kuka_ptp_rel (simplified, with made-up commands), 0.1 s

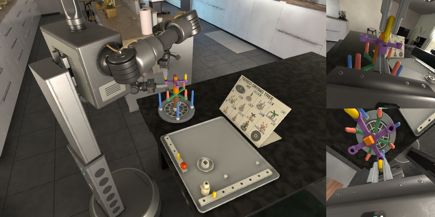R joints 99 1 -111 91 -69 9 55, 498 -16 1104, 0 0 -100, -82 -58 0, 13. L joints -3 6 -27 99 -15 -2 5, 497 -14 1028, 74 -67 0, -67 -74 0, 0. Torso joints 936. Base. Camera -272 -827 1753, 52 57 -64, 71 -70 -5

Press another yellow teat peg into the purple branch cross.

R: PTP_REL {A1 -0.49, A2 -0.26, A3 -0.24, A4 -0.39, A5 0.20, A6 -0.35, A7 -0.11}
R: GRIP(0.5)
L: PTP_REL {A1 -0.09, A2 0.14, A3 0.07, A4 0.35, A5 -0.06, A6 -0.16, A7 0.16}
L: GRIP(0.4)
